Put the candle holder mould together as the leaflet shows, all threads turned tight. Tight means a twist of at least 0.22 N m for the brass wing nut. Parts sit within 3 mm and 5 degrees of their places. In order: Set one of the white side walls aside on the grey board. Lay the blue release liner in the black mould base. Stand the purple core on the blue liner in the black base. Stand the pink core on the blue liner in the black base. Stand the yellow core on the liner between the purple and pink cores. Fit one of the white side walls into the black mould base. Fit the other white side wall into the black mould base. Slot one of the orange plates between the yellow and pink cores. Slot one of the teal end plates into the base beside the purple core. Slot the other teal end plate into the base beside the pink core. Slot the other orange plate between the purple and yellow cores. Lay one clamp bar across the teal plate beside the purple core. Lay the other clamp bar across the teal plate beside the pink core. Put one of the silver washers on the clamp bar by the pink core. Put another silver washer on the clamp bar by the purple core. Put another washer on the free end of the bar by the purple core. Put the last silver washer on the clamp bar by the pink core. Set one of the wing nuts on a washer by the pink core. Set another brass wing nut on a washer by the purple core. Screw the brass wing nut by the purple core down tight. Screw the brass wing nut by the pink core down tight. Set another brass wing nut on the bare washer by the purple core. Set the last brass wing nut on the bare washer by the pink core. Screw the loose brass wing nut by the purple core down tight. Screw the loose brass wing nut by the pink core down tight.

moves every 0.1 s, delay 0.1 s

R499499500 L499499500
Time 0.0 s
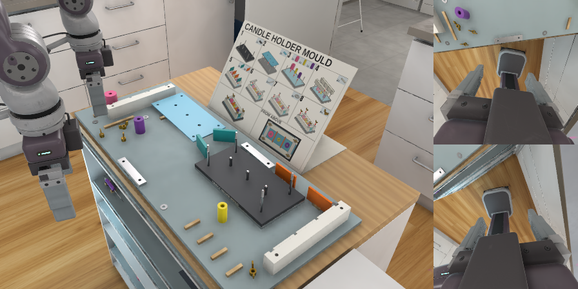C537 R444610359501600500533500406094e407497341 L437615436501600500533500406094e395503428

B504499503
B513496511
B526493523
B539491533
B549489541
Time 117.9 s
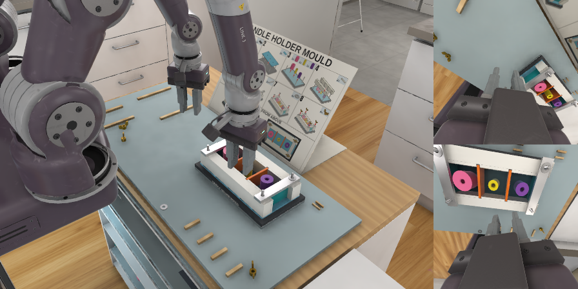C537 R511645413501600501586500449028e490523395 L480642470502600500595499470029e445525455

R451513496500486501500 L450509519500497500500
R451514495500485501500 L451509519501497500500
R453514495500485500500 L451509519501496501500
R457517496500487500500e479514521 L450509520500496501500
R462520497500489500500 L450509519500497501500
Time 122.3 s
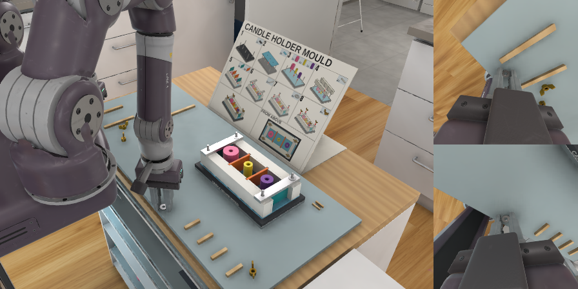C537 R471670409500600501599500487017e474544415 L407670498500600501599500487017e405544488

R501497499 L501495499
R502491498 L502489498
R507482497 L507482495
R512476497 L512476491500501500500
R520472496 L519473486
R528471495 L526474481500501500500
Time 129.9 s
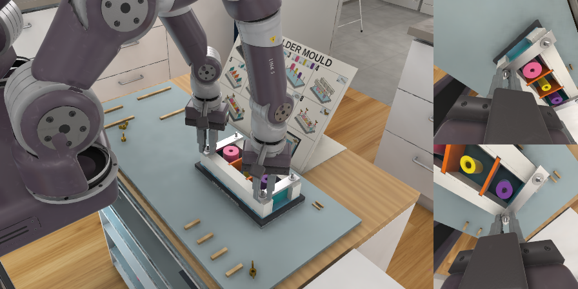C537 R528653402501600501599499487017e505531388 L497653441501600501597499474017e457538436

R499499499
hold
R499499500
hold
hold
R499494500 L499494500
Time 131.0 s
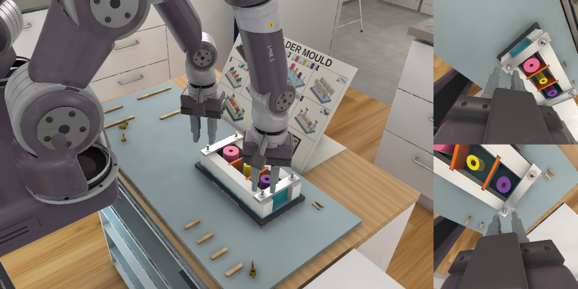C537 R528644399501600501599499488015e502523384 L493643442502600500597498478029e452528437

R494496473500497500500 L467486516500492501500
R492507467500496500500 L460495519500491501500
R492517463499496500500 L457503521500490501500
R491523459499495500500 L454508522500489501500
R492526461499495499500 L453510523501489501500
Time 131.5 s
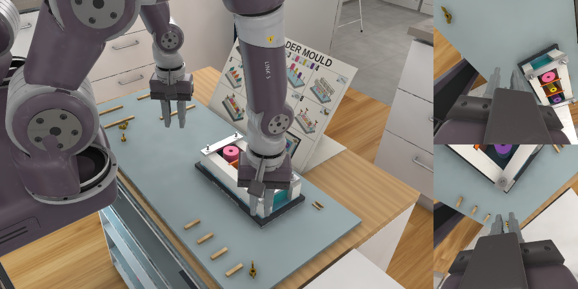C537 R524650380500600501600500495015e506525374 L472641453502600500600498495026e441521444

R492526464499496499500 L454511523501489501500
R493524470500497500500e519520481 L453511523500489501500e492502511
R494520478500498500500e512519484 L453511522500489500500e486502523
R497514487e504514489 L454511523500489500500
R498508493500499499500e502509494 L453511523501489501500
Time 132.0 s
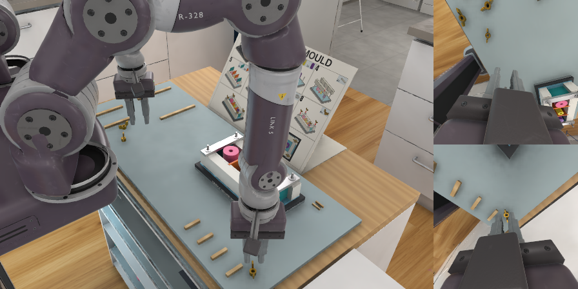C537 R521662365500600501600500500015e514535364 L447647465501600500599499516026e433522457

R499503497e503504498 L452511522501490501500
L454513521500490501500
L459515520500490500500
L465517519500491500500
L472518515501493501500
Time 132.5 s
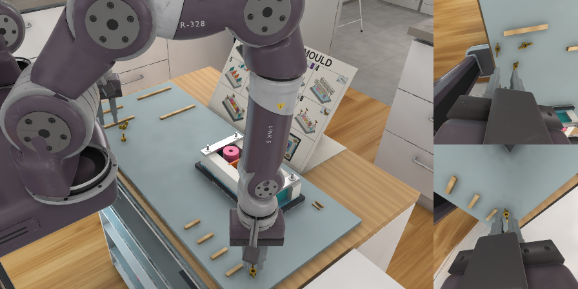C537 R521663365501600500600499501015e515536364 L423656476501600500594499534026e419529471

L479518511501495501500
L488514506
L494510504500499500500
L498505503
hold
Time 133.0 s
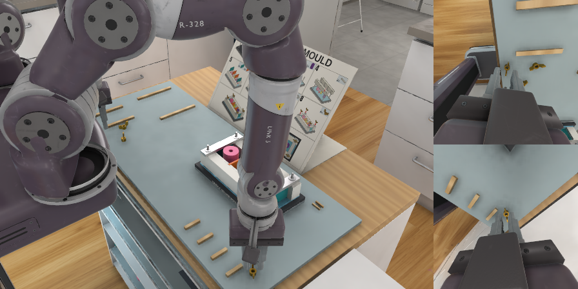C537 R521663365501600500600499501015e515536364 L417663479500600500592500539026e413536472

hold
L499499499
hold
hold
R500500499
hold
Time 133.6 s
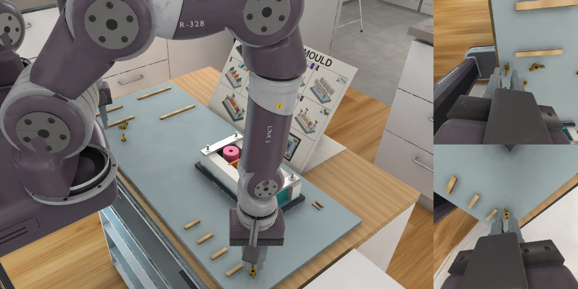C537 R521663365501600500600499501015e515536364 L417663479500600500592499539026e413536471

hold
L499500499
hold
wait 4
R500504499 L500507500
R500509498500500501500 L500514500501500500500
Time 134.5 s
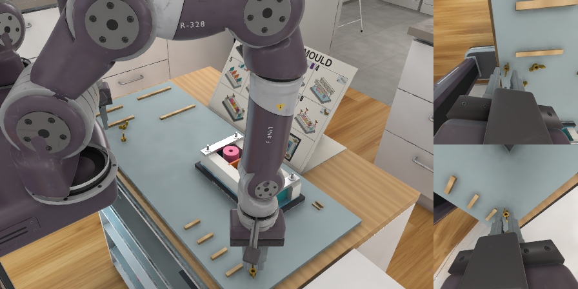C537 R522664364501600500600499501015e515537363 L417664479500600500592500539026e413538472

R500509499 L500514500
R500507499 L499511499
L499506500
hold
R499499500
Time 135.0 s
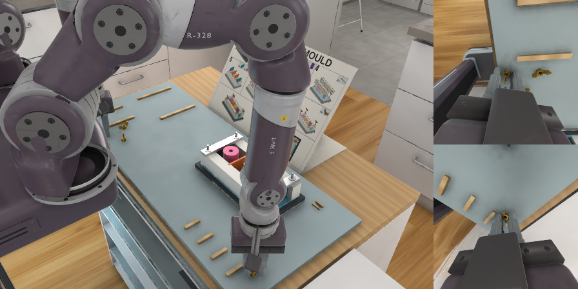C537 R522667364500600500600500501015e517541363 L417670479500600501592499539026e412543469

R499500500500500500485 L499499500500500500482
hold
L500500499
hold
hold
hold
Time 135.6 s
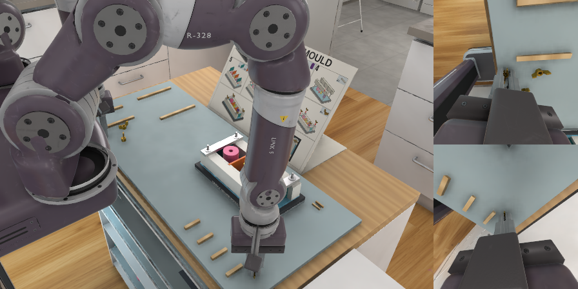C537 R522668364500600500600500501002e517541363 L418670479500600501592499539013e412544469

R499494500 L500495499
R499488502 L502489498
R501481507500498499500 L507481496
R502474513500496500500 L513475493
R503470521500493500500 L522473488
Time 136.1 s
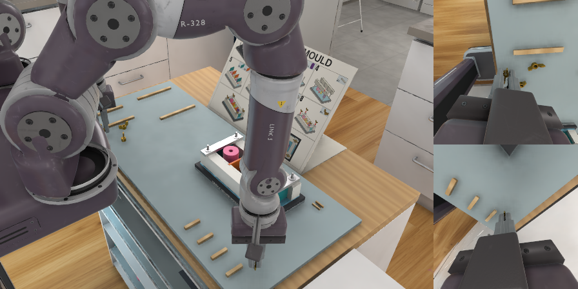C537 R523660368501600500600499504002e513533366 L421662478500600502592499539013e414536465

R504469529500491500500 L530473484
R506472538500489500500 L538477481
R507477543500488501500e490490515 L544482478e529485485
R508482544501487501500e485492524 L548486476
R508487543501488500500 L549488475
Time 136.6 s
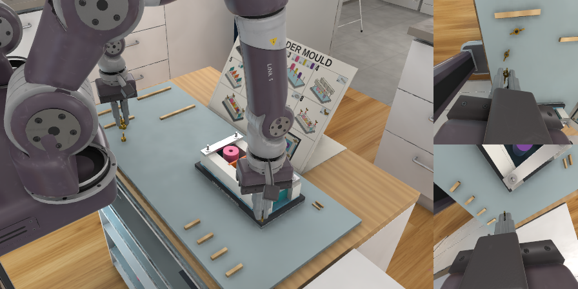C537 R526646388500600500597500525002e504523379 L443650467499600502592500539013e426527454

R506491536501490500500 L549488475
R504495527501492500500 L548488474
R502499517500495500500 L549488474499501499500
R501501510500497500500 L549488475
L549489475
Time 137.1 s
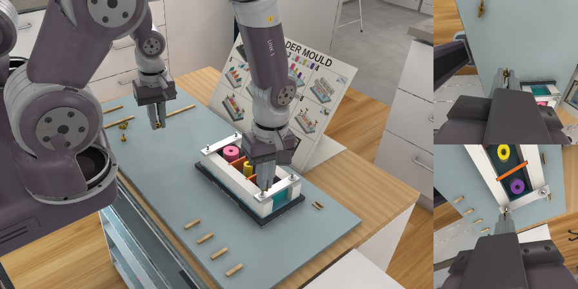C537 R528644401500600500593500537002e502524386 L470644454500600501592500538013e437526443

L548490476
L545494477
L540499479
L533505484
L524510488
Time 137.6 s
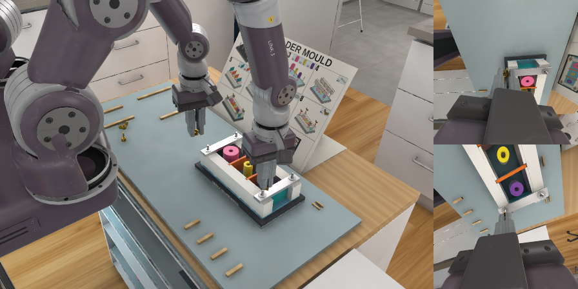C537 R529644401501600500593499537002e502524386 L493642443500600501592500538013e449532437

L515511492
L508509496
hold
L499500500500501499500
hold
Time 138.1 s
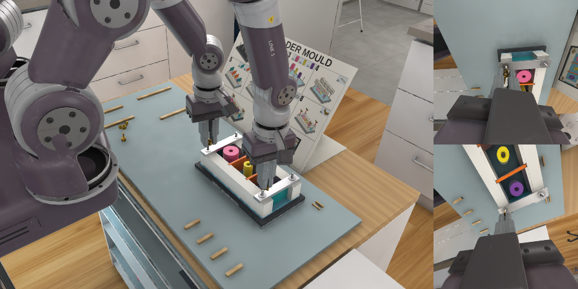C537 R529644401500600500593500537002e502524386 L498646440501600500593499538013e452536436

hold
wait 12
R499501501 L498499501
R499502501501504500500 L498500502
R498504501501524500500 L498501501
R498506500500545500500 L498501500500504500500
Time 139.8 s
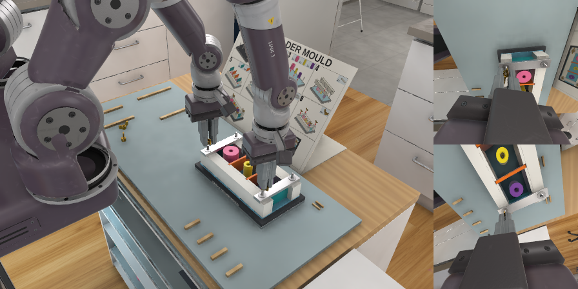C537 R529645402500600501595499530002e503525386 L497646441501600500593499537013e452536436

R499507500500553500500 L498503500500524500500
R499506500500555500500 L499506500500545500500
R500506500500556500500 L499507500500554500500
R500503500500553500500 L499506500500556500500
R501501500500533500500 L499506500500556500500
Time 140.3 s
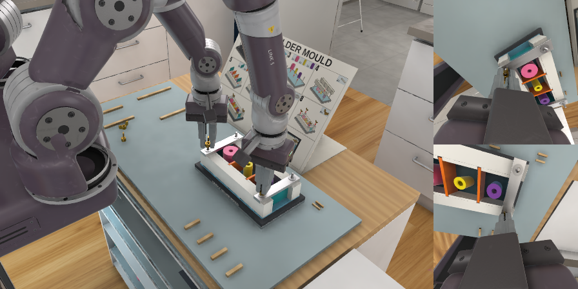C537 R528649402500600500576500435002e504527387 L497649441501600500596499471013e453538436

L499503499500551500500
L499502499500532500500
R501501500500500499500 L500501499500511500500
hold
hold
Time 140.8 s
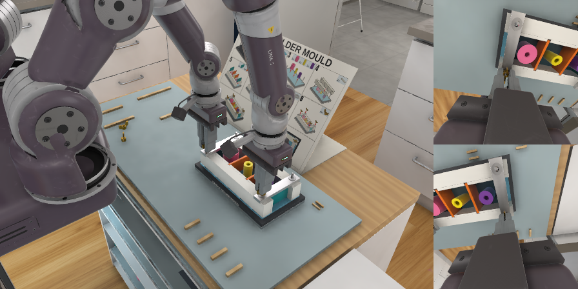C537 R528649402501600500562500421002e504528387 L497650441501600501562500421013e453539436

R501501500500524500500 L500501499500524500500
R501501500500547500532 L500501498500546501521
R501501499500543500500 L500501498500542501500
R501500499500528500500 L500499498500528500500
R499498499501513499500 L499494499500514500500
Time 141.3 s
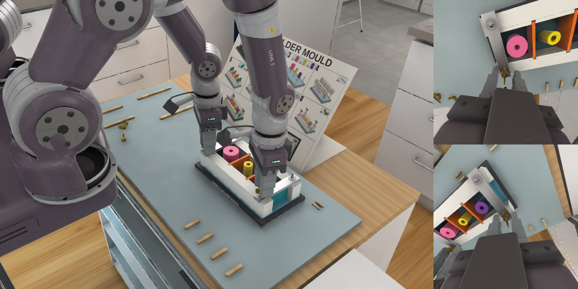C537 R529649402500600500512500401034e504528387 L497651441501600500513500401034e454539436

R500497498501502499500 L495491501500502500500
R513498494500495500500 L482493506500495500500
R525498489499491500500 L472497512500491500500
R518499484500490500500 L481499517500490500500
R503499481500490500500 L496499519500490500500
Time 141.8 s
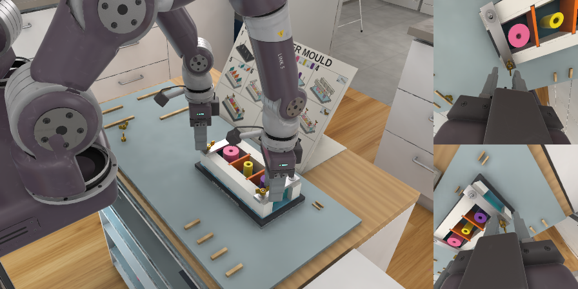C537 R536649398501600500514500401034e508529383 L490648444501600500514500401034e449534439

R487499482500490499500 L511499518500490500500
R476499487500491499500 L522499514500491500500
R471500495499491500500 L526499505501491500500
R472500503499490501500 L525499497501490499500
R484499513500490500500 L514500487500490499500
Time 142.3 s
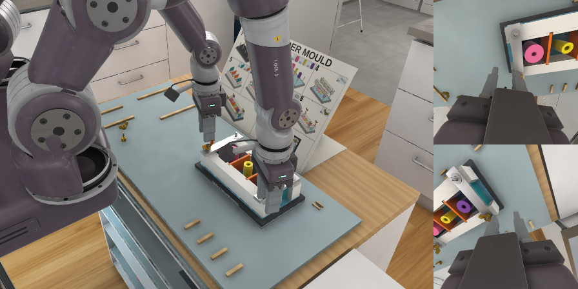C537 R527649392501600501532500405034e504526382 L499648450500600500532500405034e454539441

R495499519500491500500 L503499481500490499500
R509499521500491500500e500502508 L488499478500491499500e493497487
R520499521500490500500e507509509 L475500479500491500500
R528499516501490500500 L469500486500490500500
R529499506501491500500 L472499496499491500500
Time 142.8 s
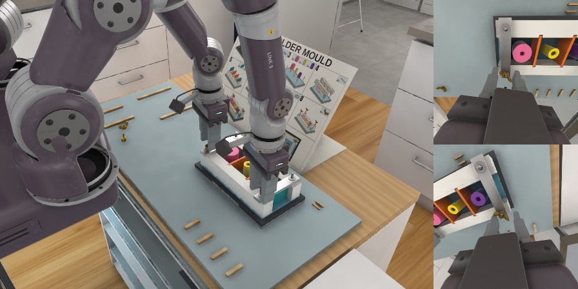C537 R530649401501600500549500413034e506529387 L495648440501600501549500413034e451536435

R522500494500491499500 L478500506499491500500
R511499484500491499500 L487499516500491500500
R496498479500491499500 L500499521500491501500
R484499478500491499500 L512499522500490501500
R477499483500491500500 L520499518500490500500
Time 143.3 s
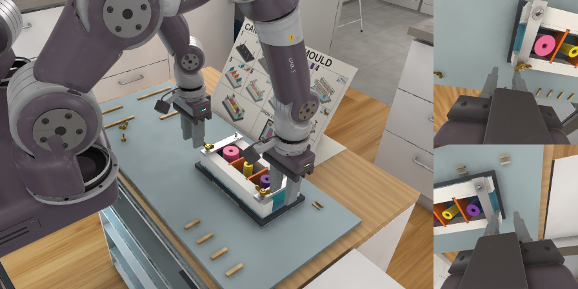C537 R537649395501600501564500423034e508528381 L489649447501600500564500423034e449535440

R474499491500490500500 L524499511501490499500
R479499504499490500500 L519500497501491499500
R486500515499491501500 L511500485501491499500
R497500523500491501500 L501499477500490499500
R509499527500490500500 L490499472500491499500
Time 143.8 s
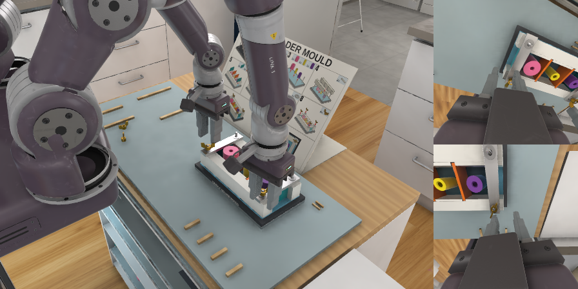C537 R527649396501600500576500436034e504527385 L499649446501600501577500436034e453538438

R518499525500490500500 L480499474500491499500
R523499519501491500500 L474499482499491500500
R521499505501491500500 L476499495499490500500
R517499493501491499500 L481500508500490500500
R508499482501491499500 L490500519500491501500
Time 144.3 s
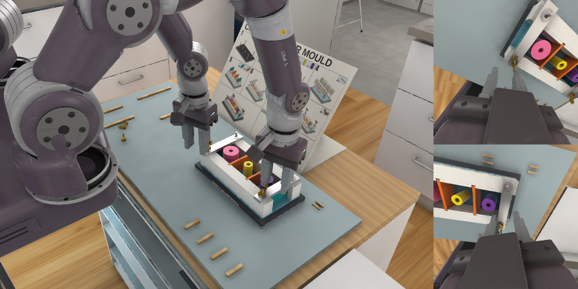C537 R537649404500600501587500451034e508531387 L489649438502600501587499451034e448534435

R498499474500491499500 L500500525500491501500
R487499474499490499500 L510499525500491500500
R481499480499490500500 L516499520500490500500
R479499494500491500500 L518499508500490499500
R480500506500491500500 L517499494501491499500
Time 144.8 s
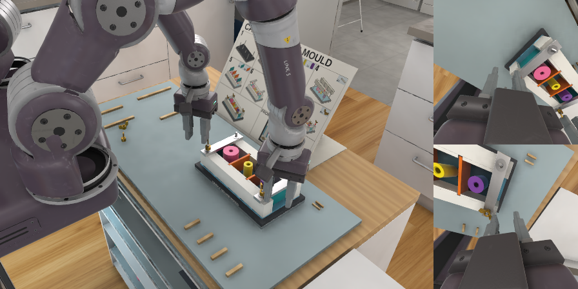C537 R533649393501600501595500467034e507528381 L492649449501600500595499468033e451537441

R486499519499490501500 L512499481501491499500
R494499528499490501500 L505499471500490499500
R505499531500491500500 L495499468500490499500
R512499527501491500500 L485499472500491500500
R517499516501490500500 L480499484499491500500
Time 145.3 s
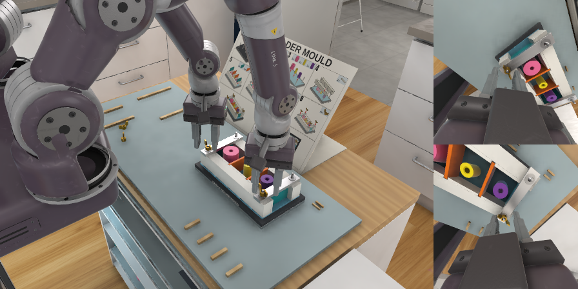C537 R531649405500600500599500485034e505530390 L495649437501600501599499485034e451536433

R518499503501491500500 L479500498499491500500
R516498489501491499500 L482500512500491500500
R510499477500491499500e505500492 L489499523500491500500e493500514
R501499473500491499500 L498499527500491500500
R492499474500490500500 L505499526500490500500
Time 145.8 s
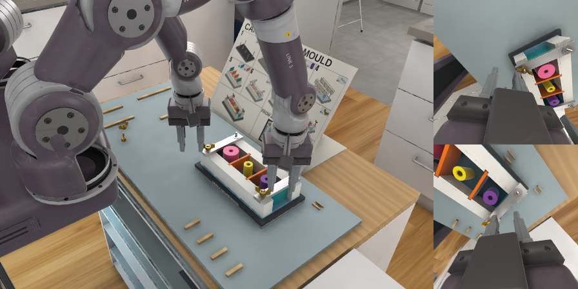C537 R539649401500600501600500503034e508531384 L487649441501600500600499503034e448534437

R484499483500490500500 L512499516500490500500
R480500496499491500500 L517499503500491500500
R483500512499491500500 L516499489501491500500
R487500522499491500500 L513500479501491499500
R490503516 L510504484
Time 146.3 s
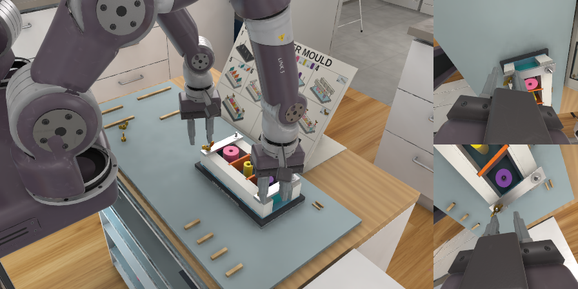C537 R531649399501600501598499521034e505529386 L493649443500600501598500521033e451537437

R491506505 L512507491499498498500
R496506498501500501500 L513508493
R502504497501500501473 L509507493499501499474
L502501497
hold
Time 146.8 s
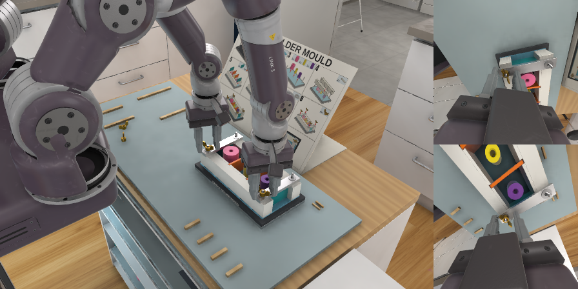C537 R528652401499600500597501524015e505530388 L497652440500600501597499524014e453540436

hold
L498498501500500500500
hold
hold
R500497502500522499500 L498498501500522500500
R499497502500544499500 L498498501500545500500
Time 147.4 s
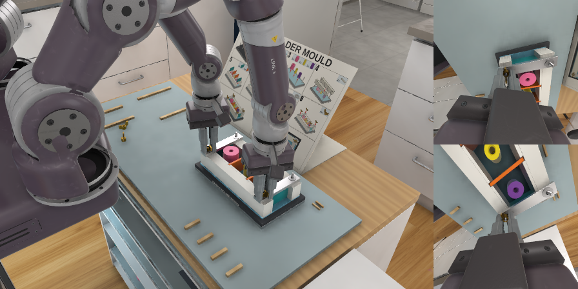C537 R528652401500600500598500519013e505530388 L497652440501600500598499520013e453540436

R500497502501552499500 L498498501500552500500
R501497502501552499500 L499498501501552500500
R501497502500553499500 L499498501501553500500
R502497502500554499500 L500498501501553500500
R502497502501554499500 L500498501500554500500
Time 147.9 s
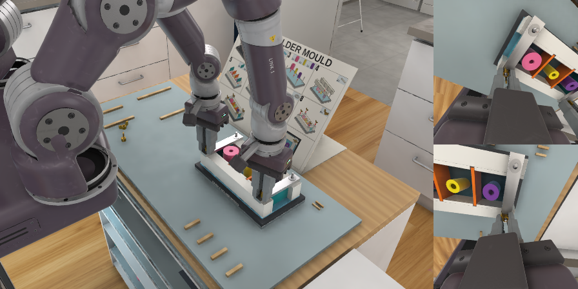C537 R528652401500600500572500430013e505530388 L497652441501600500572499430013e453540436

R503497501501551499500 L501498500500551500500
R503497501500539499500 L501498500501539500500
R503497500500527499500 L501498499501526499500
R500499499500498500500 L500499499500498500500
hold
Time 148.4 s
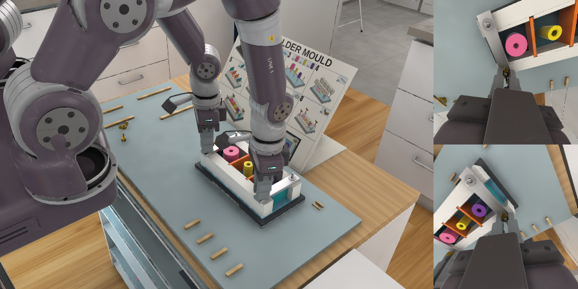C537 R527652402499600501513501401013e505530388 L496652441501600501513501401014e454540436

hold
hold
hold
R500499499500515500500
R500499499500531500500
R500499498500537500500
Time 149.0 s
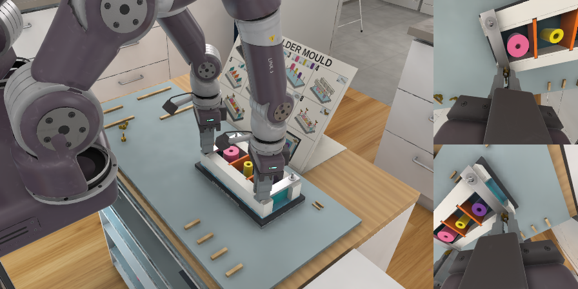C537 R527652402499600501507501400013e505530388 L496652441500600501522500402013e454540436

R499499499500495500500 L499499499500500500500
hold
hold
hold
hold
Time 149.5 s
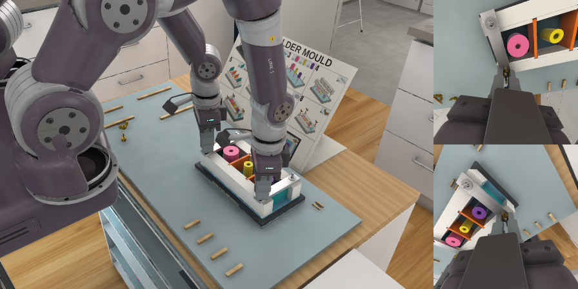C537 R527652402499600501505501400013e505530388 L496652441500600501522500402013e454540436

R500499499500501500513 L499499499500500500513
hold
hold
R499498500 L499498500
R498493501 L499494500
R498488501 L498488501
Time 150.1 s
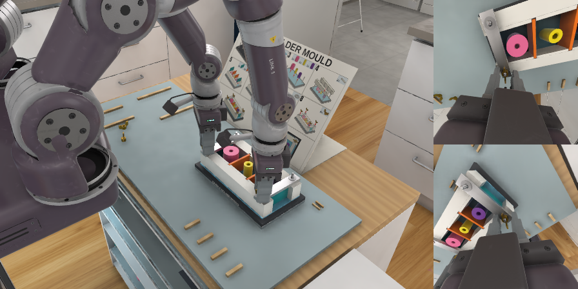C537 R528652402499600501505501400026e505529387 L497651441500600501522501402026e453539436

R498481500 L496479502
R497474502500499500500 L493471503500499500500
R492473506500496500500 L486468507500497500500
R486476510500493500500 L478468513500496500500
R480485515500490500500 L470475519500494500500
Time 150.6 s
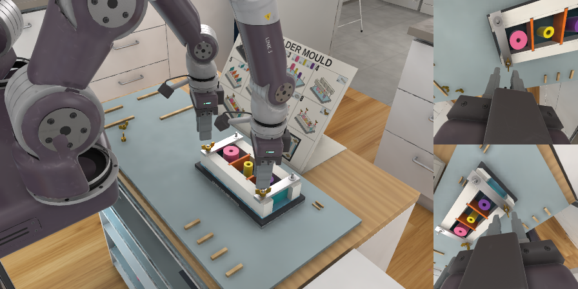C537 R525640403499600501509501400026e498520386 L493638443501600501524500403026e445526437

R475494520500487500500 L463483523500493500500
R469503525500485500500 L458492526500492501500
R466508527500483500500 L455497528500491501500
R464510528500482500500 L453500529500491501500
R465510528501482500500 L453501528500491501500
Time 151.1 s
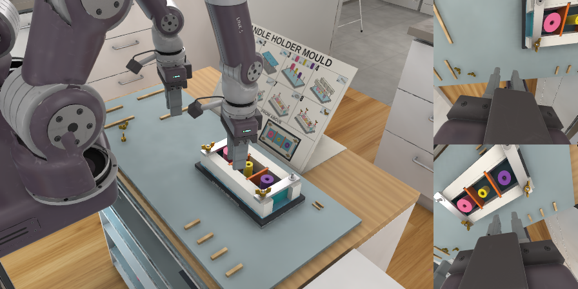C537 R510640416499600500536500407026e488520397 L471632457501600500538500408026e431517444

R465510527501482500500 L453502528501490500500
R464510527501483500500 L453502528501490501500
R464510528501483500500 L453501528500491501500
R465510528501482500500 L454501528500491501500e480495517
R465510528501482500500 L453502528501491501500e480496517
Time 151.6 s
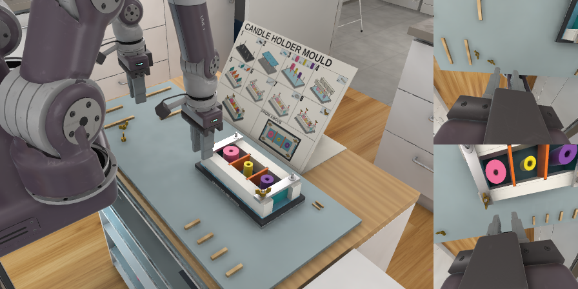C537 R490646432500600500565500424026e477525409 L446633473501600500554499416026e418514453

R466511528501482501500 L453502528501491501500e480499516
R465511527501482501500 L454501528501491501500e478501516
R465510527501482500500 L454501527501491501500e478501515
R465509527500482500500 L453502527501490501500e478502517
R465510528500482500500 L454503527501490501500
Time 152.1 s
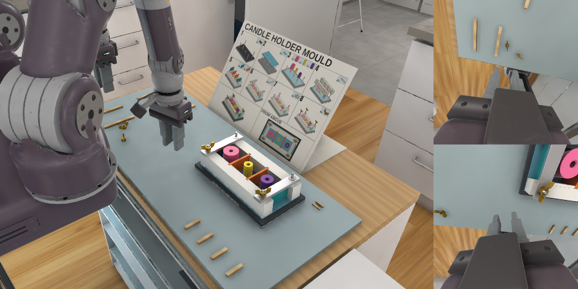C537 R471652447500600500587500450026e463532419 L420634488501600500568499426026e405514462

R466510527501482501500 L458507525501492501500
R465510527501482501500 L461511522500493501500
R466510527501483500500 L470514517500494501500
R466511527501482500500 L477515513501495501500
R467510526500482501500 L486513507
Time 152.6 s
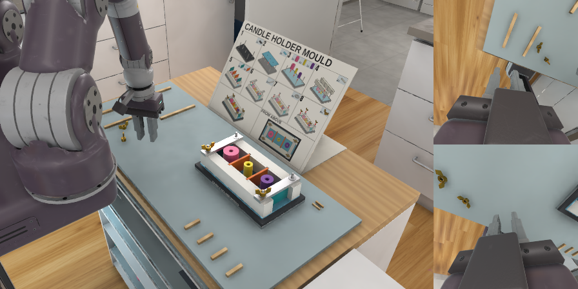C537 R452658462501600500598499482026e450542426 L400640500501600500577499436026e396520472

R468509525500483501500 L493510503501499501500
R472508522501486500500 L497505501
R477507518501488500500
R483504512501491501500
R490502507501495501500 L500499498
